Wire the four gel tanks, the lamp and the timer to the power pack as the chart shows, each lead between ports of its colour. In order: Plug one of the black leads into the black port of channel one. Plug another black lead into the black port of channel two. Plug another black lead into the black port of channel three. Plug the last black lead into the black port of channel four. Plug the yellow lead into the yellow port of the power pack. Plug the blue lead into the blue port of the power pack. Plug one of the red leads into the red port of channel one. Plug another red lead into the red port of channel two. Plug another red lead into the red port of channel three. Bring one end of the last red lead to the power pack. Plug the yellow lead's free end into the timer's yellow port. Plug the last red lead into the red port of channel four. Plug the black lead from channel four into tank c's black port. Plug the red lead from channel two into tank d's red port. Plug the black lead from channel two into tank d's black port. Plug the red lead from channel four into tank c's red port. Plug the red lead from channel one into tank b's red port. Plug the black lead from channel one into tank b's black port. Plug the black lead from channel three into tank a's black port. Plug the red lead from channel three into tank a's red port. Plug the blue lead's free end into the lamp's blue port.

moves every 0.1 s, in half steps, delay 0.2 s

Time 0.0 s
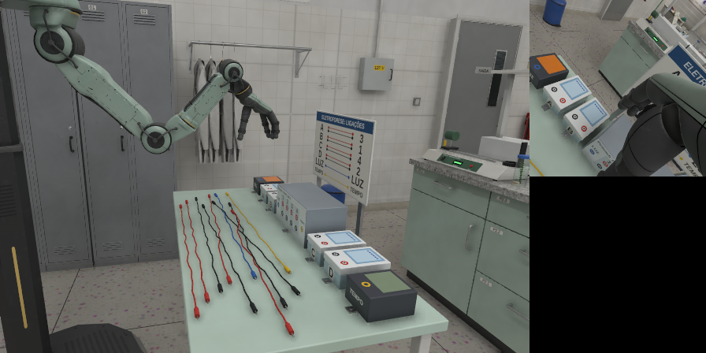C514 R495546589500600500580500560115t519487648i527625649m505626650r484626645e411546558

hold
Rm500498500
Ri497500500m500477498r500488501
Ri495500500m501448482r500451492
Ri493500499m502436455r502430465
Rm502455450r503442438
Rm502481465r503474446
Rm501496487r501495471
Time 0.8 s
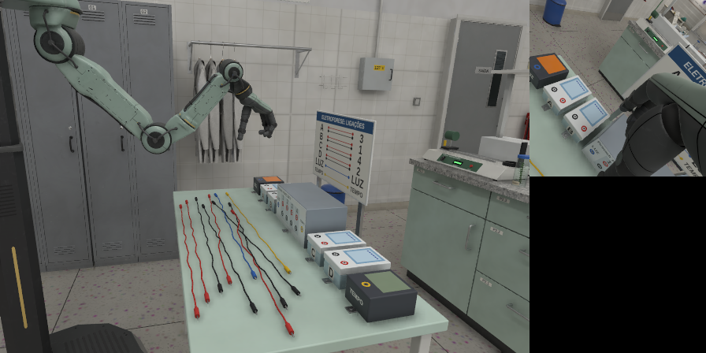C514 R495546589500600500580500560083t519487647i520622650m507557608r486553609e411546558

Rm500499492
hold
R500494500
R500480500e500482500
R500464500e500464500
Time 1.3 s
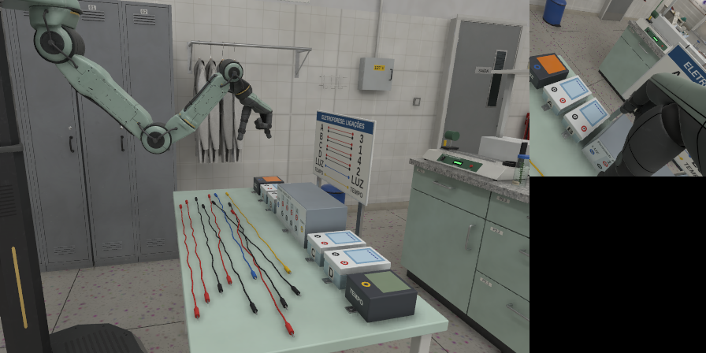C514 R495545589500600500580500560081t520487647i520621650m507553590r487548580e411546558

R498454500e502456500
R498452500e504456500
R500456500e502458500
R500466500e496462500
R500482500e492474499
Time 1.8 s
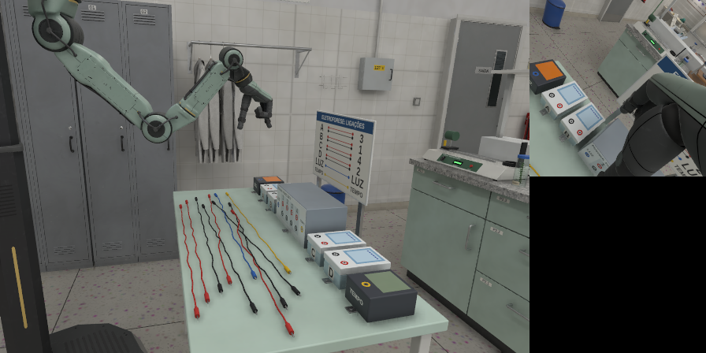C514 R495533589500600500580500560080t520487647i520621650m507552590r487548580e412535558

hold
hold
hold
hold
hold
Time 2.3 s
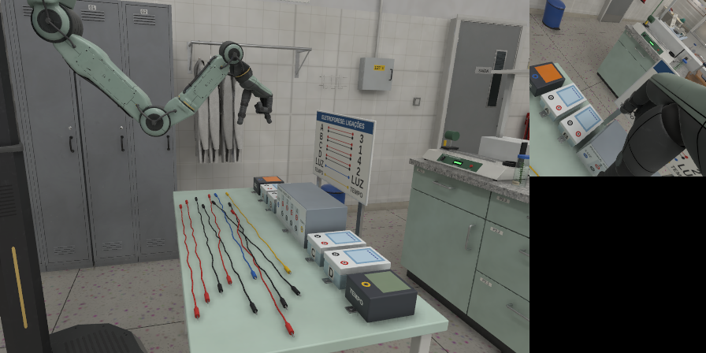C514 R495531589500600500580500560080t520487647i520621650m507552590r487548580e411532558

B500500497
B500500489
R500500500 B500500478
B500500467
R500500496 B501500458
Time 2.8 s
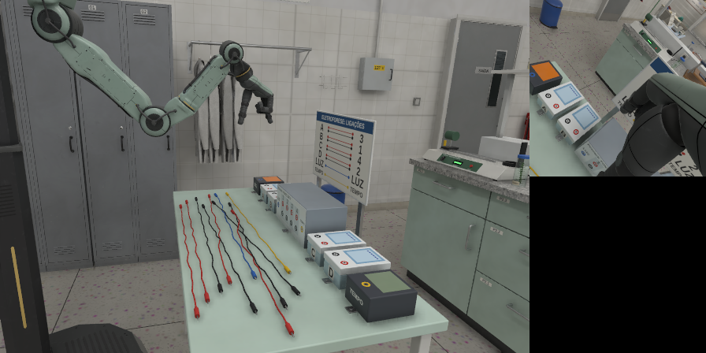C514 R496531584500600500582500558080t520487647i520621650m507552590r487548580e412531555

R500500496 B501500451
B501500446
R500500498 B500500442
B500500439
B501500439
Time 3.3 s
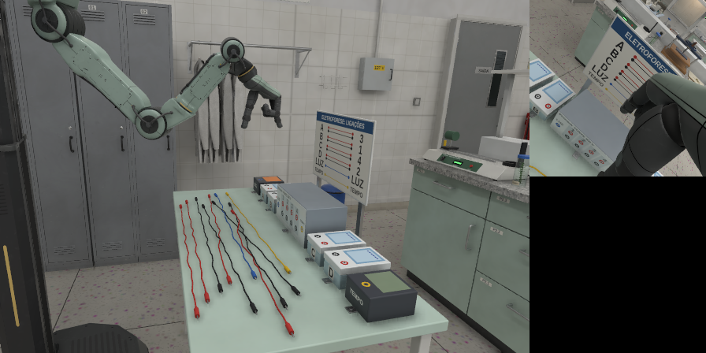C514 R503531549500600500591500541080t520487647i520621650m507552590r487548580e414531538

B501500442
B500500446
B500500452
R499498502 B501500460
B501500468
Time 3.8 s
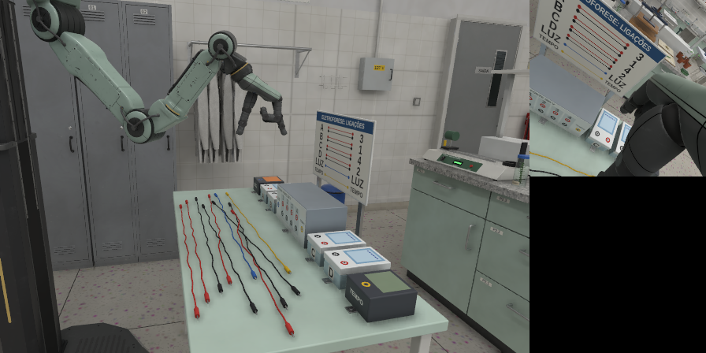C514 R502531510500600500598500520080t520487647i520621650m507552590r487548580e413531518

B500500478
R501500504 B500500489
B503500495
B511500492
B522500484
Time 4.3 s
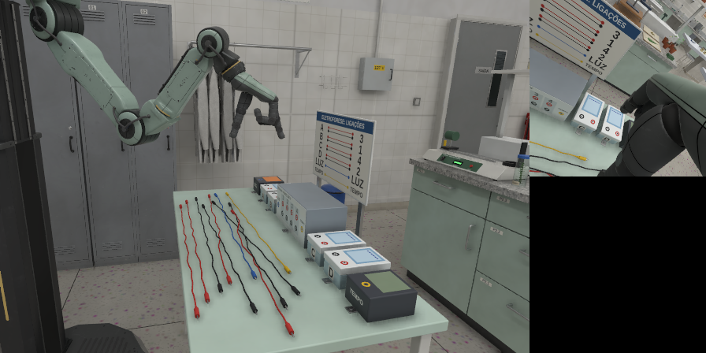C514 R500531498500600500599500513080t520487647i520621650m507552590r487548580e412531512

B533499476
B542499469
B548499465
B553498461
B556498457
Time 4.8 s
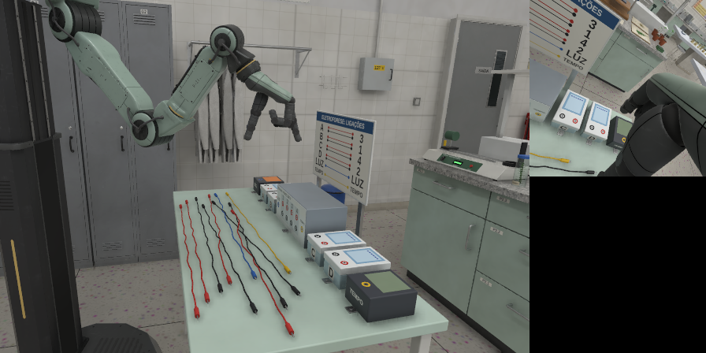C514 R515531482500600500600500503081t520487647i520621650m507552590r487548580e428532506

B555498459
R501502497 B553498460
B549498463
R497498500 B543499469
B535499476
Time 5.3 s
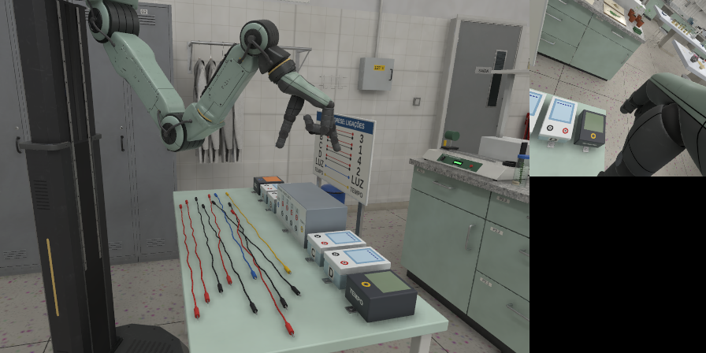C514 R534531454500600500599500487081t520487647i520621650m507552590r487548580e452531491

B525499482
R498498504 B513500490
R495496504
hold
hold
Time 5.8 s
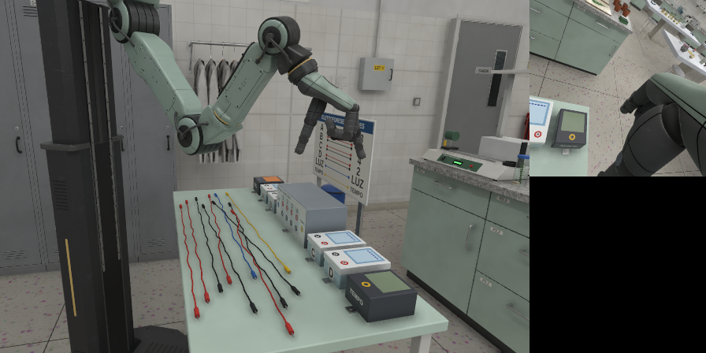C514 R541531444500600500598500481080t520487647i520621650m507552590r487548580e461531485

hold
hold
hold
hold
hold
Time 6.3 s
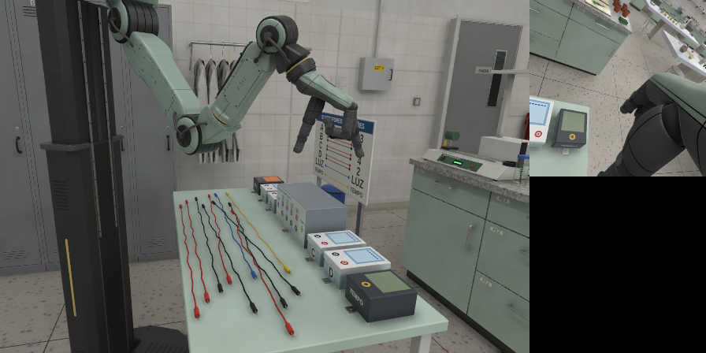C514 R540531444500600500598500481080t520487647i520621650m507552590r487548580e461531485

E506500
E527498
E558496
E591493
E616492
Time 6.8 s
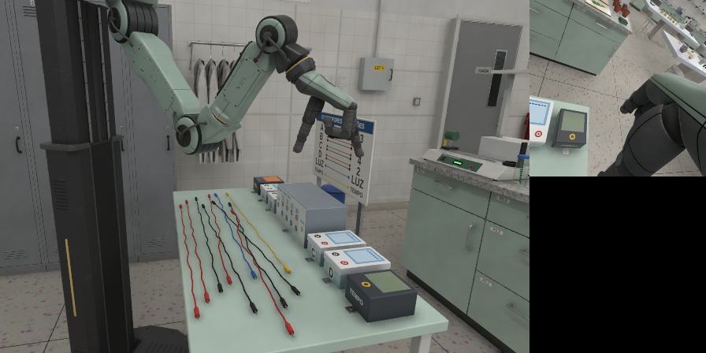C514 R540531444500600500598500481081t520487647i520621650m507552590r487548580e460531485

E630491
E629491
E613492
E585494
E550496
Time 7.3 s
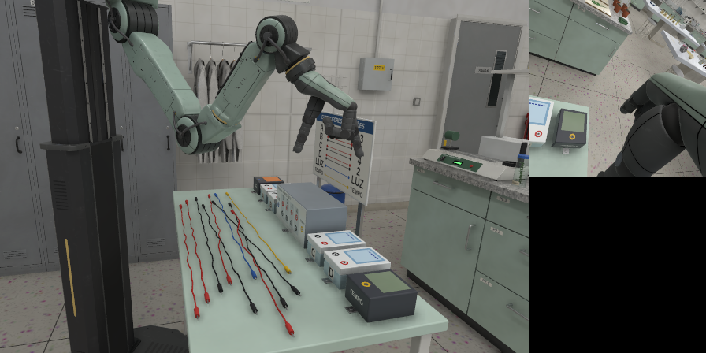C514 R540531444500600500598500481081t520487647i520621650m507552590r487548580e461531485

hold
hold
hold
hold
hold
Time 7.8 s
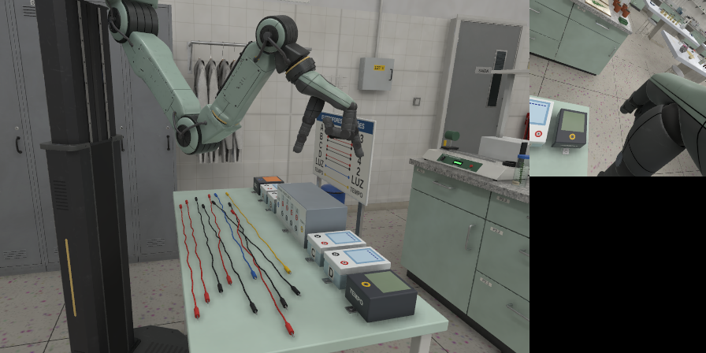C514 R540531444500600500598500481081t520487647i520621650m507552590r487548580e461531485

hold
R499512504502514500500t500502500i500499500
R498524508504530501500t500505501i500495500
R499534512504540499500t500508501i500493500
R499542514504548499500t500510501i500494499
R496546516504552499500t500511500
R494546515504554499500t500510500i500495499
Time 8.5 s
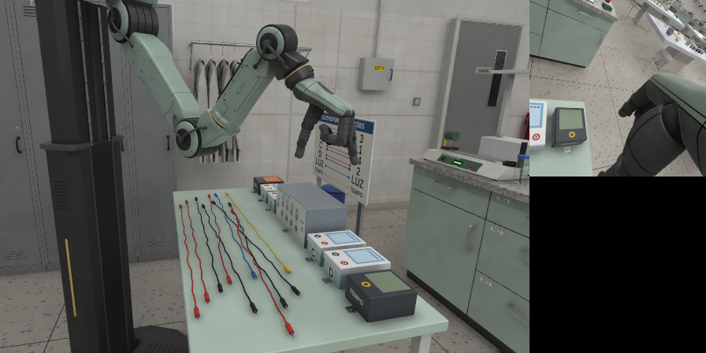C514 R540537446501600503591501458069t520494649i520612652m507552590r487548580e458537492

R494548515503554497500t500510500i500493500
R492550517503554497500t500509498i500491495
R492550519503554497500t500510492i500490490
R492550519501554496500t501511485i501491485
R490552518501554496500t502510482i502491485
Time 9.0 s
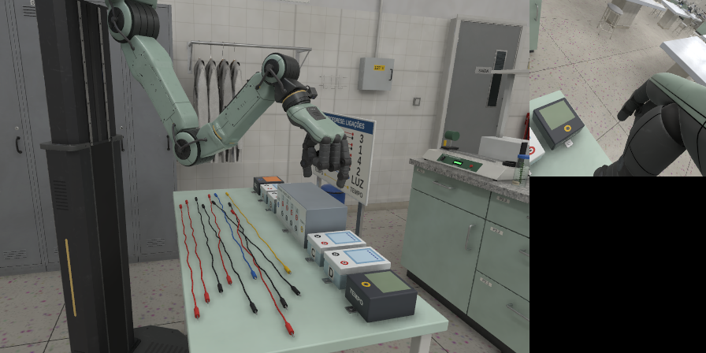C514 R538550450506600506557502418046t520511648i520599647m507552590r487548580e453545504

R489552520499552496500t502508488i502491491
R487554520499552494500t501508494i502491496
R487554520499554494500t500509498
R485556521497554493500t500508500i501495500
R484556523496554493500i500495500
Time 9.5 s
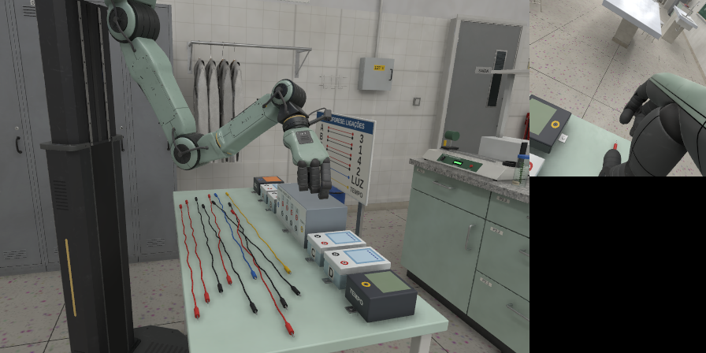C514 R536563455514599503514501401025t522525629i522585631m507552590r487548580e450548512

R484560525496554493500t500501500
R482564525496552491500
R480570524494552490500t500501500
R478576526494552492500t500499500i500499500
R475586527494552492500t501503499i501495499m500500498r500500498
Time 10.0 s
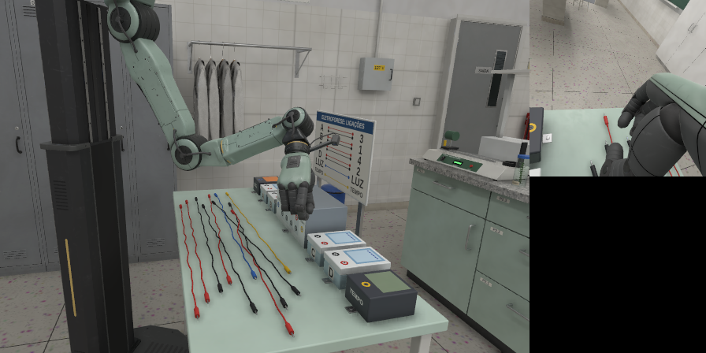C514 R531582461521597489458498409014t522532629i523579631m507552590r487548580e448550520

R473598527494550490500t500502500i500499500m501500500r500500499
R474602525494542490500t500503499i500498499m500500499
R473598520496534493500t500501500i500502500m500500501r500500501
R476584517497526493500
R482566514499516496500
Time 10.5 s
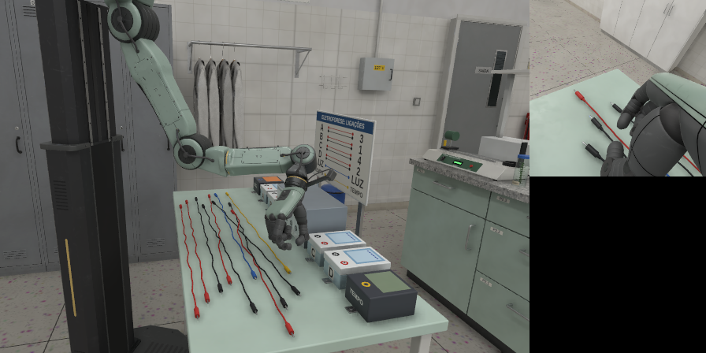C514 R524608468520594473422498437010t522535628i524576630m508552589r487548579e450550522

R490538508500508498500
hold
hold
hold
R498500500
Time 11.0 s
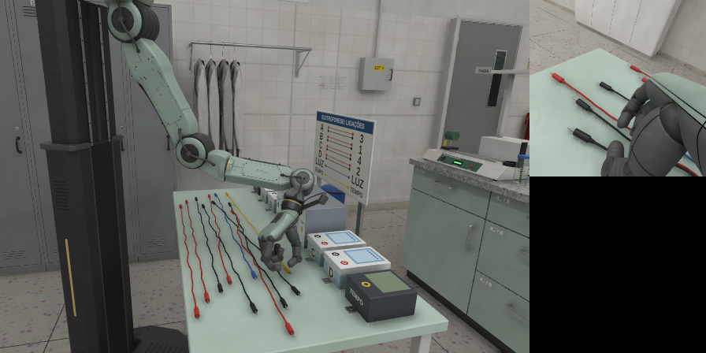C514 R520620470519593469416500446011t522535628i524578630m508552589r487548580e451550523

R503504495
R514512483
R521520470
R525524463
R523526464
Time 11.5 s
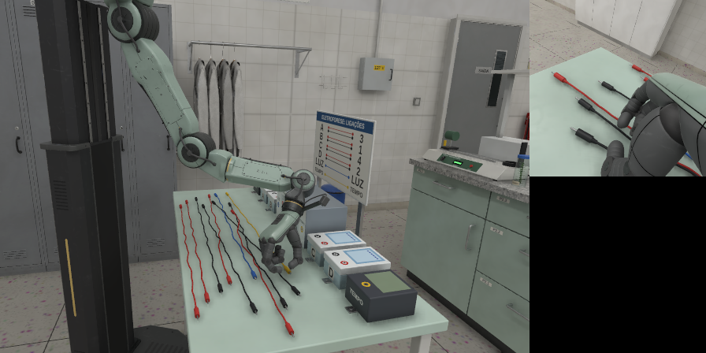C514 R522622467519593469416500446011t522535628i524578630m508552589r487548580e455547521

R514528475
R507528487500498498500
R503522495
R500514498
hold
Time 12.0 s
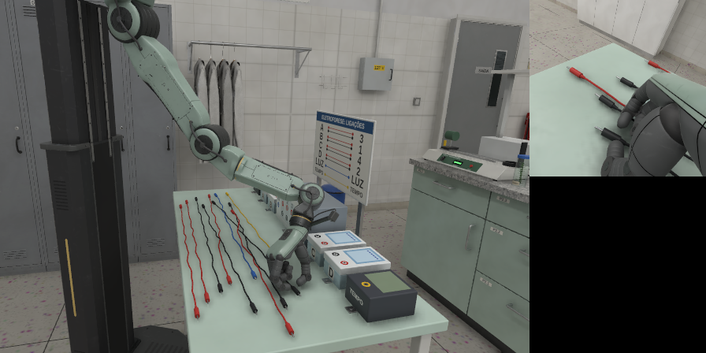C514 R527630460520593470416500446011t522535628i524578630m508552589r487548580e464541516

hold
hold
Rt499499501i499500501
R500502500
hold
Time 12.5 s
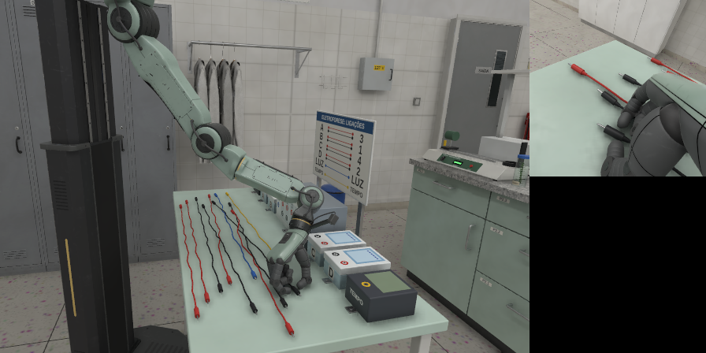C514 R527631460520593470416500446010t523535628i524578630m508552589r487548580e464541516

Rt500499501
hold
hold
Rt500503501i500497500
Rt500504500i500495500
Rt500504500i501495500
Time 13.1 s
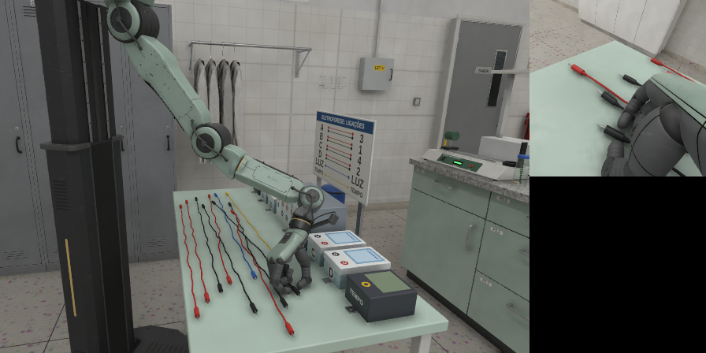C514 R527630460520593470416500446010t522535628i523578631m508552589r487548580e464541516

Ri501495500
Ri501495500
Rt500502500i501495500
Ri500495500
Rt500503500i500498500
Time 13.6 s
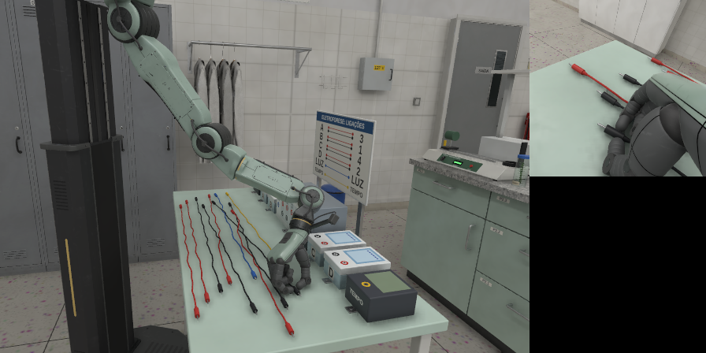C514 R527631460520593470416501446002t523540628i525570631m508552589r487548580e464541516

Rt500500499i500499499m500500499r500500499
Rt500502499i500497498m500500496r500500497
Rr500500496
Rt500503500i501496499m500500496r500500496
Rm500500496r500500496
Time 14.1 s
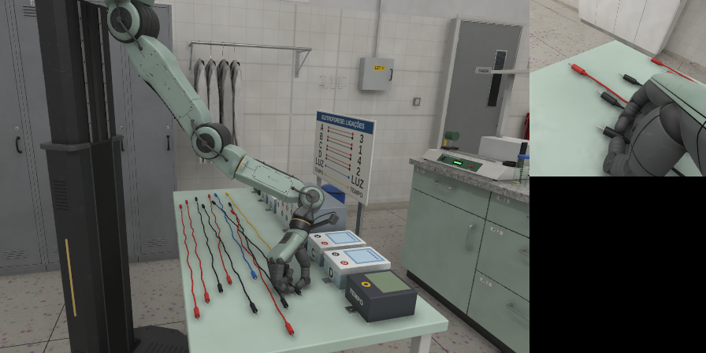C514 R527631460520593470416500446000t523540628i525567630m508552587r487548578e465540516

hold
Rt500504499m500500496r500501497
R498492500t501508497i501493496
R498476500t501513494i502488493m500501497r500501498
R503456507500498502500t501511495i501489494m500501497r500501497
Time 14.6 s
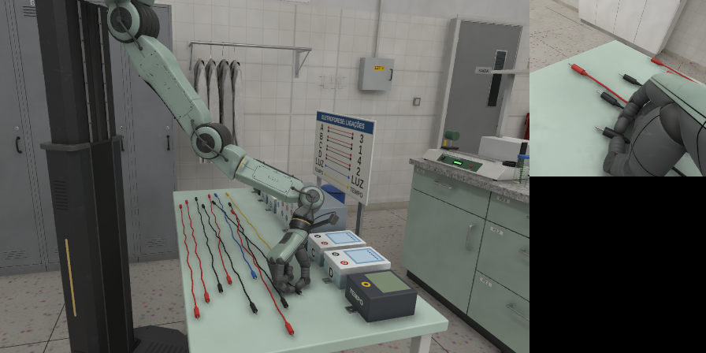C514 R527630460520593470416500446000t522541628i525567631m508552581r487549572e464541516

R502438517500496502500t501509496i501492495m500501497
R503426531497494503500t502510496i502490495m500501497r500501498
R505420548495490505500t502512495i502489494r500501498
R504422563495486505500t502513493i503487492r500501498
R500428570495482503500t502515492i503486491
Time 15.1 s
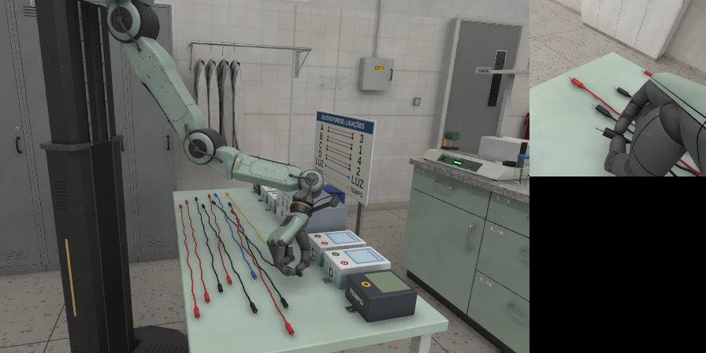C514 R527615465519593470418498442000t522542628i525566631m508554576r487550569e456547521

R494438579495480503500
R486452587497476503500
R482466594497474503500
R479480598500472502500
R477490599500468502500
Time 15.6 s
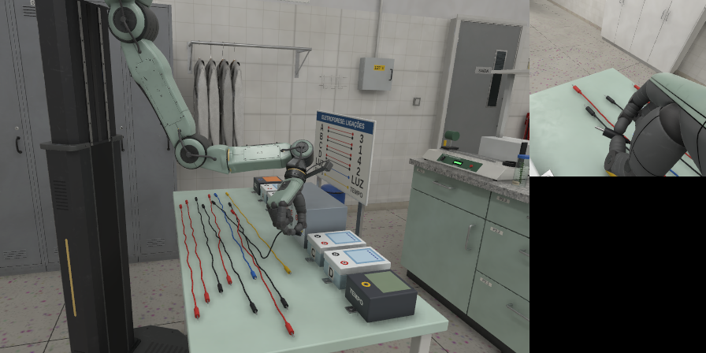C514 R526598484522593470429494429000t522543628i525566631m508554576r487551567e446552529

R475496599501468502500
R475498599501468502500
R477502599501468502500
R477504597503466503500
R477506599504466501500
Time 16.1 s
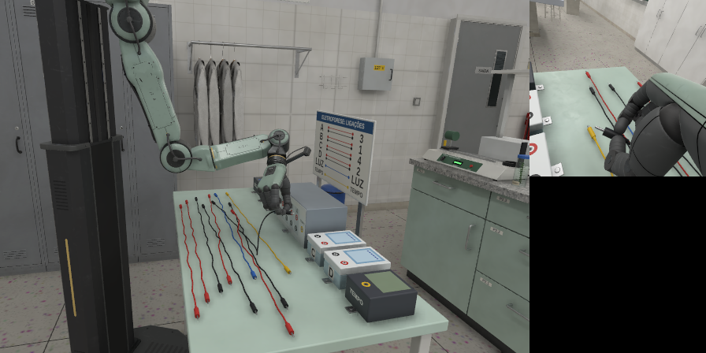C514 R519595515529593478456493411000t522543628i525566631m508554576r487551567e429558537

R475508599504466501500
R473512596504464501500
R473520596505464503500
R476526595505466503500
R477538591505466503500
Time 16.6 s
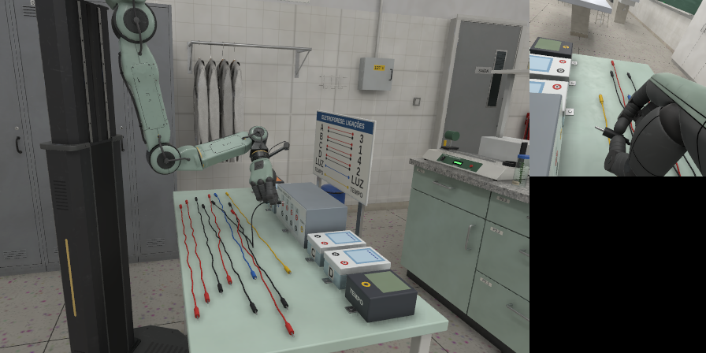C514 R512597542533594490487494401000t522543628i525566631m508554576r487551567e418559538

R478550585505468503500
R482560576505470503500
R485564564505474503500
R494560552505480503500
R505550538505486503500
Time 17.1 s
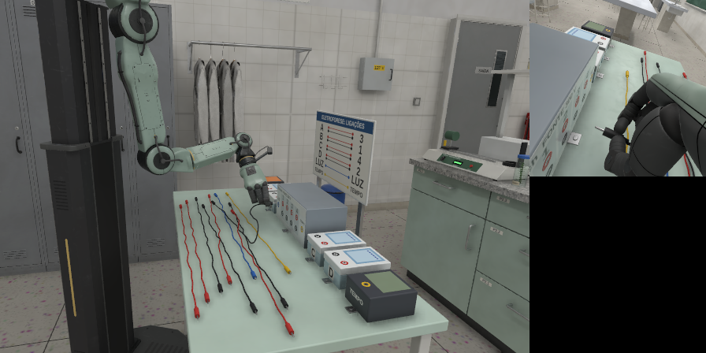C514 R507610566531595503516497401000t522543628i525566631m508554576r487551567e414560538

R509532523504492501500
R506514510502496500500
R501502502t502513494i502487492r500501500
Rt502508496i501491495m500500499
Rt501506497i499494496
